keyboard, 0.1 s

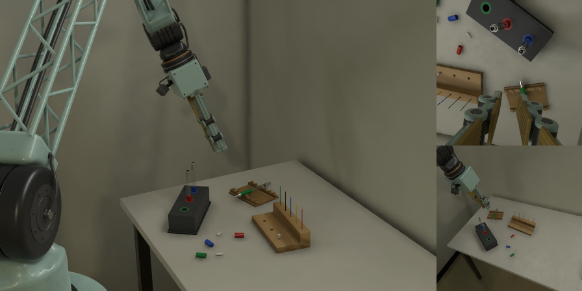R -23 705 1731, 39 92 -9, -25 20 95, 26. Base. Camera 895, -1 38 92, 100 3 0

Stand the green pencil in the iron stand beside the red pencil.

> d13 f8 w7 k1 q2 j4
